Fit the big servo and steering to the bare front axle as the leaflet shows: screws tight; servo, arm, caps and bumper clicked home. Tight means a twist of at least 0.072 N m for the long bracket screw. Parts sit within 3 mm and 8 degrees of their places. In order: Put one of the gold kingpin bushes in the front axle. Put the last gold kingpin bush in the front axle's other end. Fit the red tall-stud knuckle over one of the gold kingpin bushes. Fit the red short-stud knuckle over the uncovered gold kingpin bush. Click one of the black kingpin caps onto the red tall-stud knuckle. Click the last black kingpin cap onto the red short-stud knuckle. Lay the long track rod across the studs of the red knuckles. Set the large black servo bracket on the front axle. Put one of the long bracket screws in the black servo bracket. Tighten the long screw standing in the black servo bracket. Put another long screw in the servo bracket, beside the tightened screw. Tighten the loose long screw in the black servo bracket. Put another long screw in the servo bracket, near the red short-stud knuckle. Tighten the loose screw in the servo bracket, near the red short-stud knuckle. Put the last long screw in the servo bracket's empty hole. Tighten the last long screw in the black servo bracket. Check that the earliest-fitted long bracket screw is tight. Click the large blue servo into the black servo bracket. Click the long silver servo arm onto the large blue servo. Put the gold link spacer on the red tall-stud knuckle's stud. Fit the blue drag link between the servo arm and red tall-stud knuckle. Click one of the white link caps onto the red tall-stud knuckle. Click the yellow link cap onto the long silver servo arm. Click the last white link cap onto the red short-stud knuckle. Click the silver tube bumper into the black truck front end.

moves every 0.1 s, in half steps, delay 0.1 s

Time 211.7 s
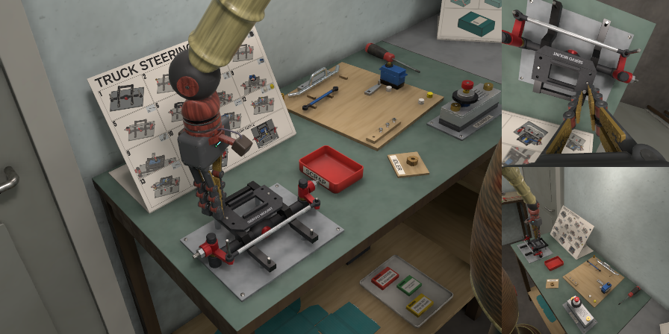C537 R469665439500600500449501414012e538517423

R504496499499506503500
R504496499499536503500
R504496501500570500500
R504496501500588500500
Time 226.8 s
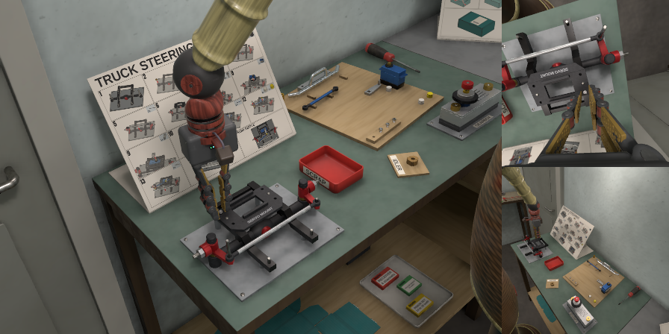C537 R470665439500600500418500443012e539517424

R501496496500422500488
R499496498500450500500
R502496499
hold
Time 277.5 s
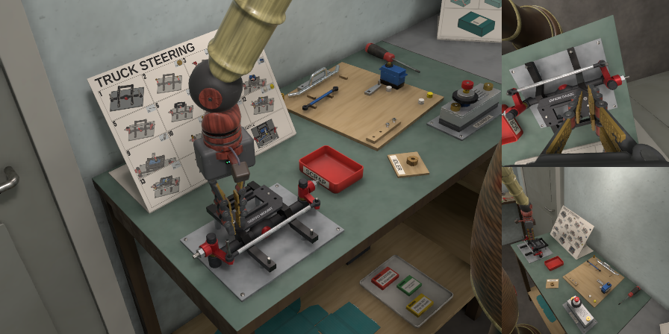C537 R478665428500600500411500454012e542513418

R509496503498414501495
R507496502498446501500
hold
hold
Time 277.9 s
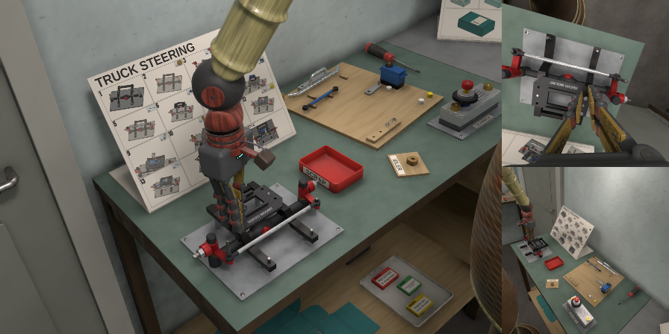C537 R479665429500600499444500417009e542512419

R502496499502508499500
R501496497502538499500
R499496496501568502500
R499496496501586502500
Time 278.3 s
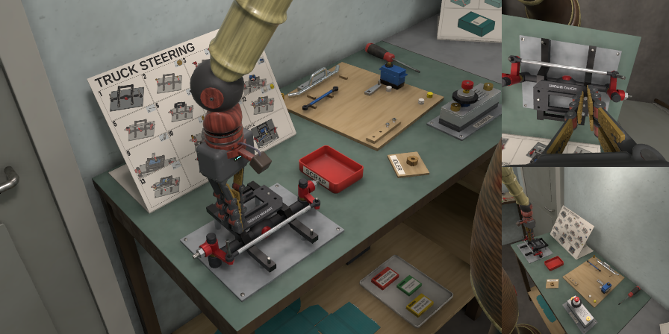C537 R479665429501600500430501429008e542512418

R497496497500584500505
R499496498500554500500
R502496499501516502500
R504496501501466502500
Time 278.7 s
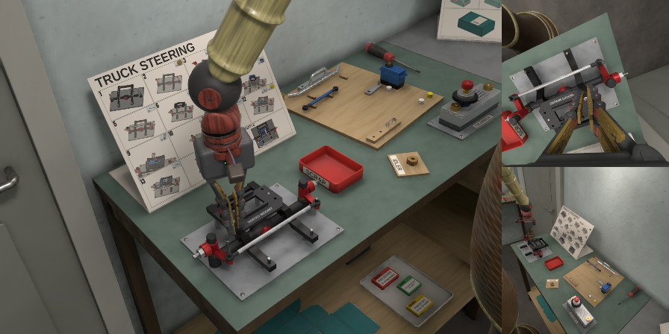C537 R478665428500600500405500469008e542513418

R507496502500428500500
R509496501498412501500
R507496502498416501495
R505496503500446500500
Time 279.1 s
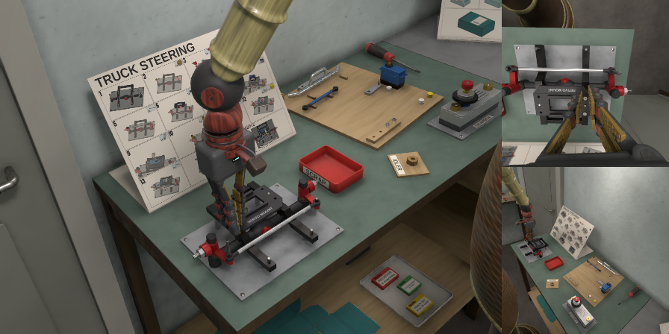C537 R479665429500600500436500423013e542512418

hold
hold
R504496499500508500500
R501496497500538500500
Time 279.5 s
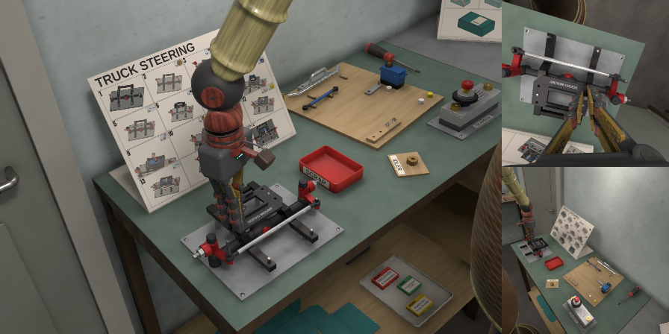C537 R479665429500600500443500418009e542512418

R501496496500570500500
R499496496500586500497
R499496496500584500504
R499496498501554502500
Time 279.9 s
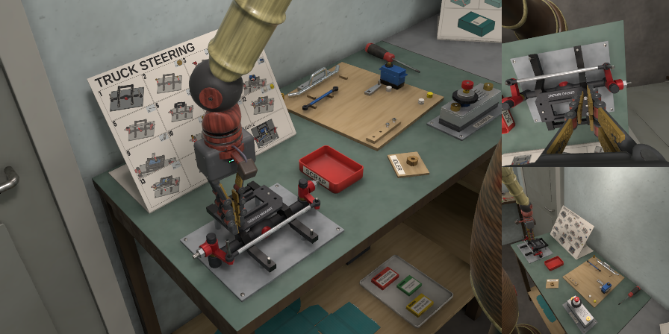C537 R478665428501600500411500455008e542512418

R502496499501514502500
R504496501500466500500
R507496502500430500500
R507496502500412500500
